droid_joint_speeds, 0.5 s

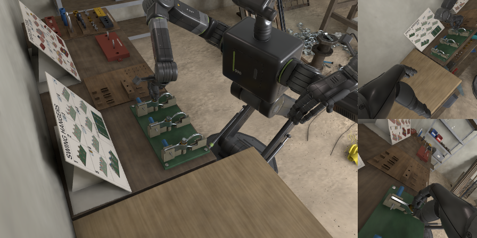R joints 137 19 -129 98 118 -102 171, 455 -187 77, 0 0 -100, -36 -93 1, 4, tips 11 38 123, 24 55 125, 6 59 125, -10 43 56, -22 42 51. L joints 128 80 -55 108 115 -109 12, 327 366 311, 0 0 -100, -87 49 0, 96, tips 15 12 123, 21 -106 124, 4 -106 125, -13 -107 122, -28 -104 102. Torso joints 171. Base. Camera 999 546 861, -48 -52 -71, -75 67 2

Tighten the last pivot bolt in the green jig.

[0.11, -0.14, -0.24, -0.08, 0.24, 0.14, 0.02, 1.00, 0.004, -0.002, 0.002, -0.001, -0.003, -0.001, 0.000, 0.002, 0.002, 0.000, 0.000, 0.000, 0.000, 0.000, 0.000, -0.01, 0.00, 0.00, 0.00, 0.00, 0.01, 0.00, 0.00, 0.000, 0.000, 0.000, 0.000, 0.000, 0.000, 0.000, 0.000, 0.000, 0.000, 0.000, 0.000, 0.000, 0.000, 0.000, 0.001, 0.000, 0.000, 0.000]
